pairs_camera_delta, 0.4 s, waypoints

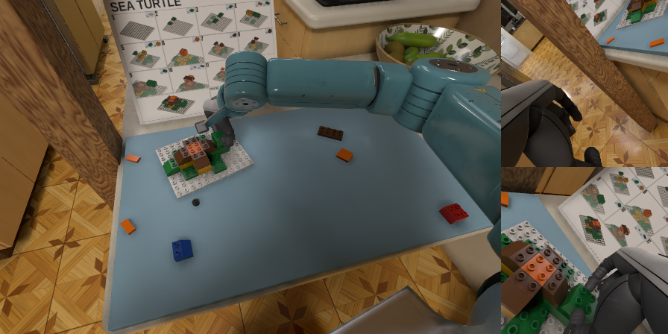R -71 -70 571, 1 63 78, -52 -66 54, 16, tips 18 25 107, 18 67 108, 7 45 62. L -470 171 292, 0 61 79, -2 79 -61, 26, tips 16 -18 106, 16 -76 108, 6 -44 74. Base. Head -24 52. Camera 471, 0 -61 -79

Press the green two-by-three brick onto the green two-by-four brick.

R: position x=+0 y=+5 z=+6 rotation rx=+0.4 ry=+0.4 rz=+0.5 grip=-15 thumb thumb_x=+0 thumb_y=+8 thumb_z=-3 index index_x=+2 index_y=-9 index_z=-4 middle middle_x=+0 middle_y=+0 middle_z=+0 | L: position x=+0 y=+1 z=+0 grip=+1 thumb thumb_x=+0 thumb_y=+0 thumb_z=+0 index index_x=+0 index_y=+0 index_z=+0 middle middle_x=+0 middle_y=+0 middle_z=+0 | base forward=-1 left=+0 turn_left=+0.0
